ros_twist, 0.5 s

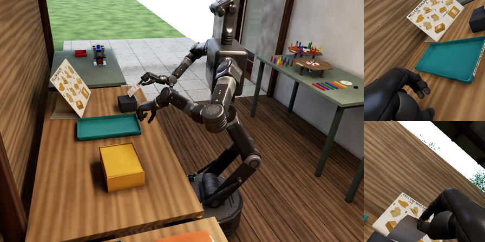R 473 -295 974, 85 26 -46, 45 13 89, 0, tips 15 42 125, 16 53 126, 6 44 66, -10 41 60, -21 40 54. L 418 202 973, 16 -7 -98, -90 39 -18, 25, tips 15 -27 124, 23 -67 125, 6 -67 125, -10 -40 66, -21 -39 59. Base. Camera 349 1570 1728, -8 -87 -48, -100 6 5

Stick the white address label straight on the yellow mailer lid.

right_twist: {linear: {x: -0.142, y: 0.112, z: 0.070}, angular: {x: 0.00, y: 0.00, z: -0.27}}
right_gripper: {position: 0.000}
right_thumb: {thumb_x: 0.000, thumb_y: 0.000, thumb_z: 0.000}
right_index: {index_x: 0.000, index_y: 0.000, index_z: 0.000}
right_middle: {middle_x: 0.000, middle_y: 0.000, middle_z: 0.000}
right_ring: {ring_x: 0.000, ring_y: 0.000, ring_z: 0.000}
right_little: {little_x: 0.000, little_y: 0.000, little_z: 0.000}
left_twist: {linear: {x: 0.000, y: 0.000, z: 0.000}, angular: {x: 0.00, y: 0.00, z: 0.00}}
left_gripper: {position: 0.025}
left_thumb: {thumb_x: 0.000, thumb_y: 0.000, thumb_z: 0.000}
left_index: {index_x: 0.000, index_y: 0.000, index_z: 0.000}
left_middle: {middle_x: 0.000, middle_y: 0.000, middle_z: 0.000}
left_ring: {ring_x: 0.000, ring_y: 0.000, ring_z: 0.000}
left_little: {little_x: 0.000, little_y: 0.000, little_z: 0.000}
cmd_vel: {linear: {x: 0.000, y: 0.000}, angular: {z: 0.000}}
